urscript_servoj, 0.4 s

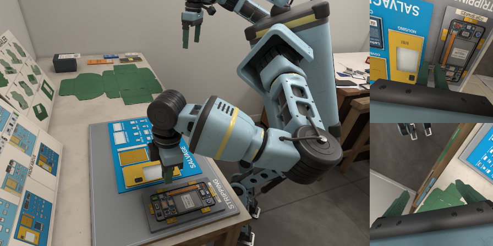R joints 139 0 -85 81 -67 98 -96, 425 77 271, 0 0 -100, 0 100 0, 110. L joints -35 62 69 111 -101 101 -141, 247 619 60, -1 1 -100, -70 71 1, 14. Torso joints 419. Base. Camera 50 990 518, 32 -77 -56, -91 -42 5
servoj([2.4267, -0.0034, -1.4913, 1.4137, -1.1728, 1.7046, -1.6806]) # right
rq_move(0) # right
servoj([-0.6024, 1.0779, 1.2124, 1.9421, -1.7679, 1.7701, -2.4585]) # left
rq_move(222) # left
set_torso([0.419])
set_base([0.000, 0.000, 0.0000])

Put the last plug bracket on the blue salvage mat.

servoj([-0.5585, 1.2414, 1.0870, 2.0604, -1.7044, 1.7165, -2.1670]) # left
rq_move(234) # left
